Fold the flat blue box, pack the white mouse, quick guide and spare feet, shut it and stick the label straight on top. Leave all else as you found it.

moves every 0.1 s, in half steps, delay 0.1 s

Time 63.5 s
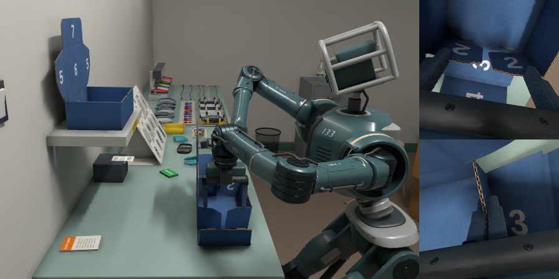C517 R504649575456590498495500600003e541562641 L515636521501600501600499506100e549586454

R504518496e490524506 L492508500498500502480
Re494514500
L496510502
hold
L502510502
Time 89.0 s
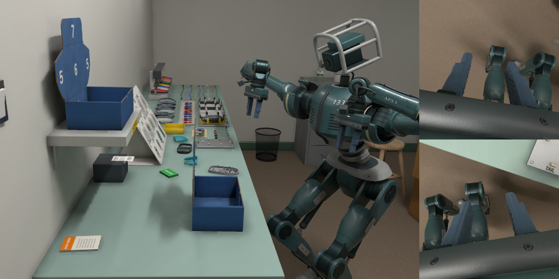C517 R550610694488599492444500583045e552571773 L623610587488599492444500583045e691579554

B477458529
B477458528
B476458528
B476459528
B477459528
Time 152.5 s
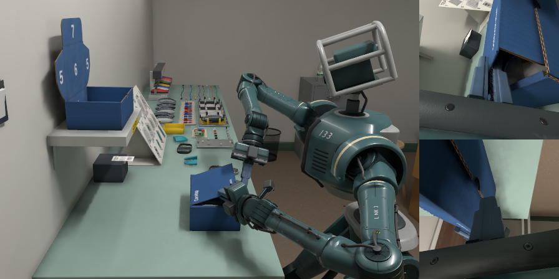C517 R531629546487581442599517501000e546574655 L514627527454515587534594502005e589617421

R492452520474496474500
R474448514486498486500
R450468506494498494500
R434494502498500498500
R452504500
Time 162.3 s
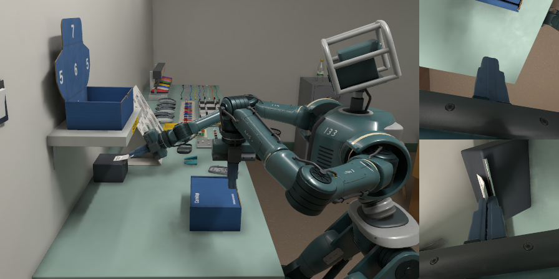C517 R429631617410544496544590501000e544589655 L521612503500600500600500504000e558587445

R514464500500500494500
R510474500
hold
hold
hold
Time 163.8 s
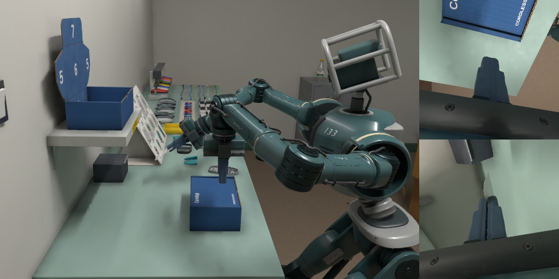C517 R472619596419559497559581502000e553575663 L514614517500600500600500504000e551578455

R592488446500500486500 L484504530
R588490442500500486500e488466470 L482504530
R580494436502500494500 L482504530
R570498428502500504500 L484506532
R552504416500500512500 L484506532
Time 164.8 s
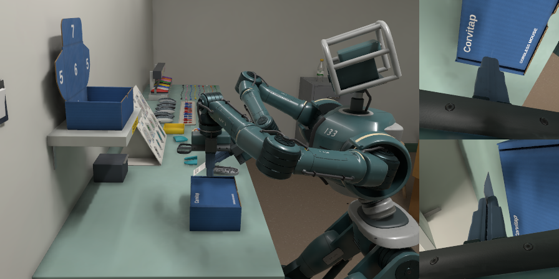C517 R506618556415553497553585502000e537565625 L505616533500600500600500504000e542578471

R528524444498500522500 L484504532
R520542480500500524500e492512430 L484504532
R516550500500500524500e500502434 L484504532
R514546502498498524500e504500434 L486504528
R510528502e506502456 L492502516
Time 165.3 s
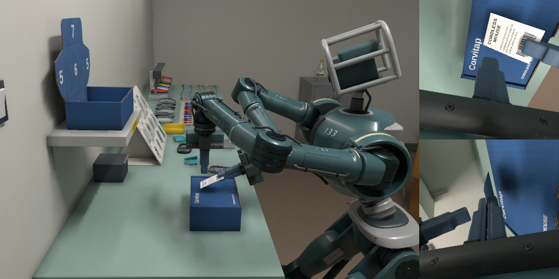C517 R512627546406533497533594501000e536567604 L501617542500600500600500504000e540578480

R504510502500500504500 L496500506
hold
hold
R500508500e502500492 L506534514
R500516500e502500486 L510566526
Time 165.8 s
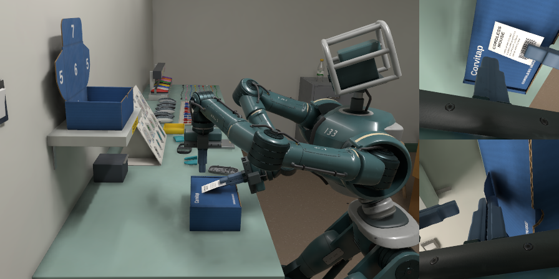C517 R513629546404529496529596501000e536567601 L500617543500600500600500504000e539579481

R500514500e502500488 L510576526
L506560518
L504550508
R500498500500500500510 L502538502e498512500
R498496500500500500509e504490498 L500522500
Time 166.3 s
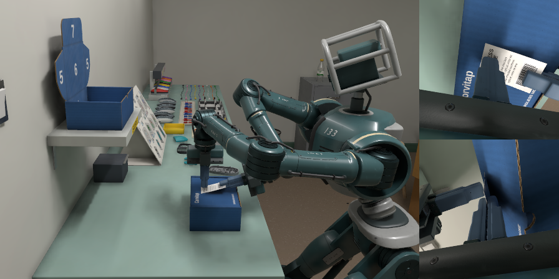C517 R513631546404529496529596501000e537567600 L502634548500600500600500504000e538586482

R504492500e510480490
R528494500500500498500e520468472
R550494508500500492511e526458472 L500506500
R538488536502500472500e518448544 L500494500
R514484564502502450528 L504482500
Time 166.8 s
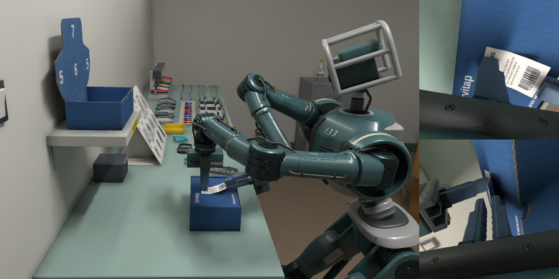C517 R520630548406533496533594502017e541558599 L502635548500600500600500504000e538586482

R502478584502502442500 L522482502
R500476590502500444532 L540494502
R500476592502498448500 L534514500
R498476592502498452500 L518526500
R494478594500500466500 L508506500
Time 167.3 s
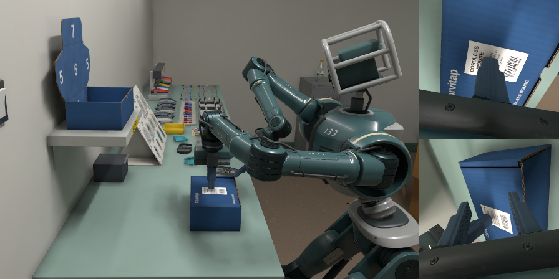C517 R520623571433575497574567503060e551553645 L508634548500600500600500504000e538586480

R492480596500500482500 L510480500
R490482598502500488500e572532600 L528480502
R490482598502500490500e574536588 L542494502
R488482596502502490500e572542578 L534516500
R488484590502502490500e564544564 L518528500
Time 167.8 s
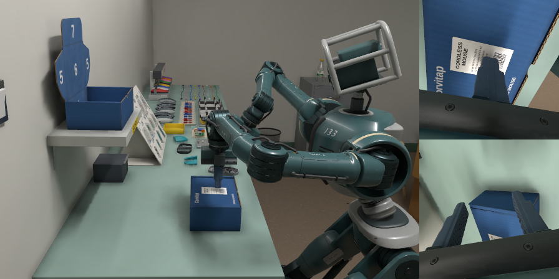C517 R518618596447585497584553504061e570563672 L515633549500600500600500504000e539585477

R492490558 L506522502
L502508502
hold
R498500500500500500500
hold
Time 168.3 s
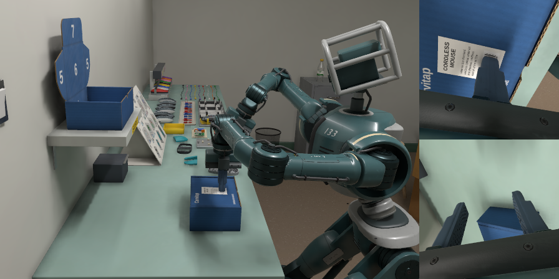C517 R516616606450586498586550503061e575567677 L516635549499600500600501505000e539586477

R500500500
L502502500500500498540
L506470500500496498540
L512436500500486500540e506462498
L518432498502464504540e510456490
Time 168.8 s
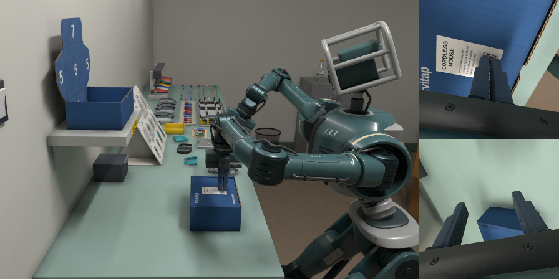C517 R516616607450587498587550503061e575567677 L517631549500600500600500507013e540583477

L526452494504444504540e512464482
L530464492504434504540
L532464494504432504540
L534464494504430504540
L534466492506430504540
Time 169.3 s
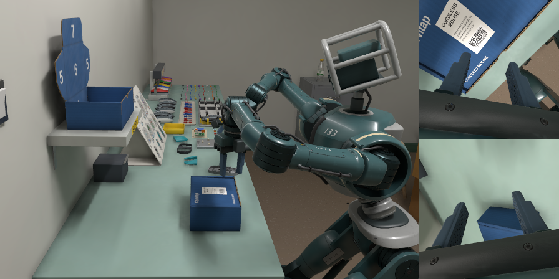C517 R516616607450587498586550503061e575567677 L524619547495600502582503557058e543574473

L534468492506432506540
L534466492504432504539
L534464492504432504500e520458492
L534466492504430504500e522456492
L534466490504432504500e522458494
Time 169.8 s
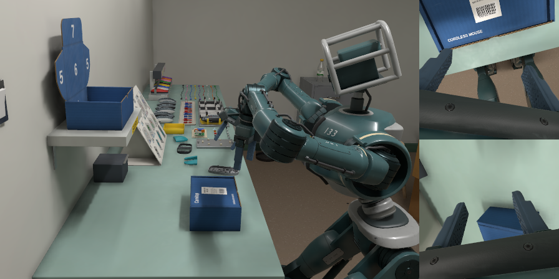C517 R516616607450587498587550503061e575567677 L533610545489599501533502594103e548565470

L530468492504436504500
L518480494504460502500
L508494498502484500500
L500500500500498500500
hold
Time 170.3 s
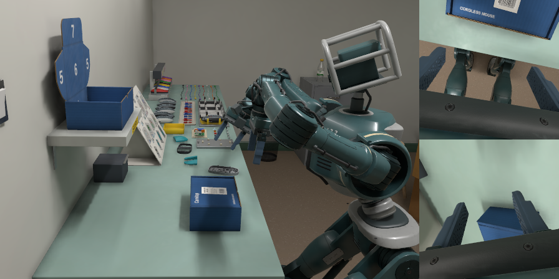C517 R516616607450587498586550503061e575567677 L539605543486599500496500600110e551560469

hold
hold
hold
hold
hold
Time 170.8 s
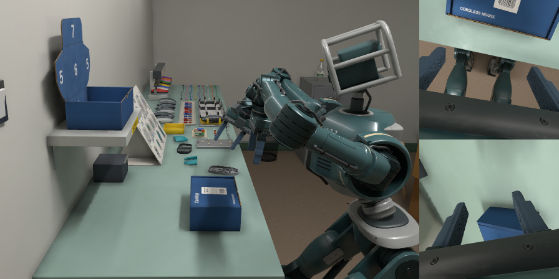C517 R516616607450587498586550503061e575567677 L539605544486599499496500600110e550560469

hold
hold
hold
hold
hold
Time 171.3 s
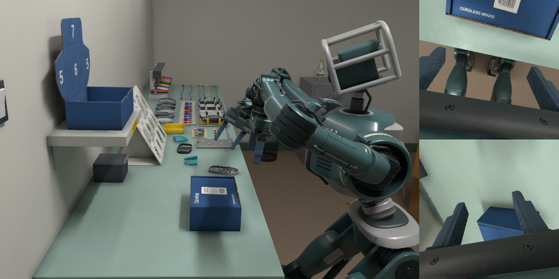C517 R516616607450587498586550503061e575567677 L539605544486599499496500600110e550560469

done
